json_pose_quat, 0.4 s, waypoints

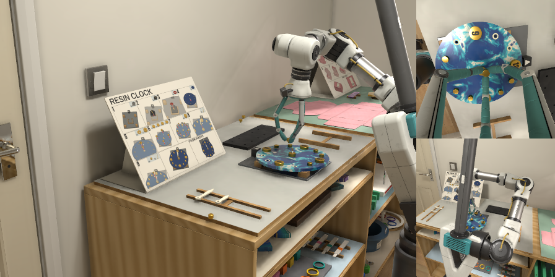R 423 125 942, 13 0 -99, 82 -56 11, 11, tips 0 -11 199, 11 7 199, -10 6 199. Base. Camera -316 1467 1418, 60 -74 -30, -78 -63 0
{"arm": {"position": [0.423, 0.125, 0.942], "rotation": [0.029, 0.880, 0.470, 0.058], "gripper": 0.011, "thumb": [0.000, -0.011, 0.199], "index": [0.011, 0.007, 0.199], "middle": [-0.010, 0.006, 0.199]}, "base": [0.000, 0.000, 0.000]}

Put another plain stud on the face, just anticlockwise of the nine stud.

{"arm": {"position": [0.365, 0.184, 0.914], "rotation": [0.025, 0.881, 0.470, 0.053], "gripper": 0.000, "thumb": [0.000, -0.002, 0.196], "index": [-0.003, -0.001, 0.193], "middle": [0.003, -0.002, 0.194]}}
